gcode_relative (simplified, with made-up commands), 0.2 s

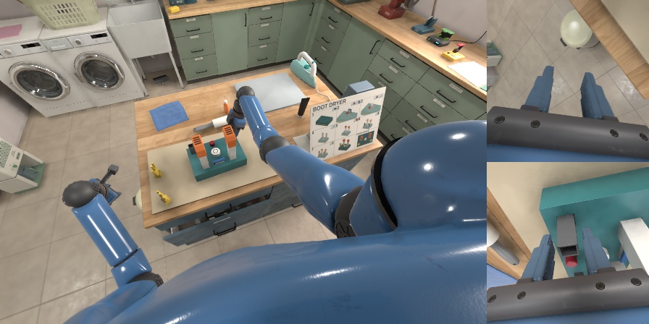R 684 -188 996, -1 34 -94, -100 -3 0, 40. L 544 353 1036, 48 14 -87, -70 -53 -47, 40. Base. Camera 95 -25 1710, 49 -19 -85, -36 -93 0

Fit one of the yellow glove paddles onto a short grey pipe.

G4 P0
